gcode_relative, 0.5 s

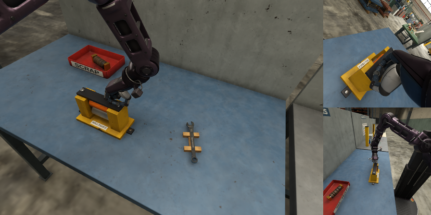R 9 -504 122, 0 -1 -100, 93 37 0, 3, tips 15 27 90, 16 48 91, 5 38 53, -8 34 48, -18 34 44. Base. Camera -327 -205 573, 34 -60 -72, -84 -54 5

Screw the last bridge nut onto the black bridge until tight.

G91 G1 X-1.4 Y-0.9 Z0.1 A0.0 B-0.4 C-19.5 S6.0
M100 (thumb) -0.2 -7.9 2.3
M100 (index) -1.0 7.7 2.7
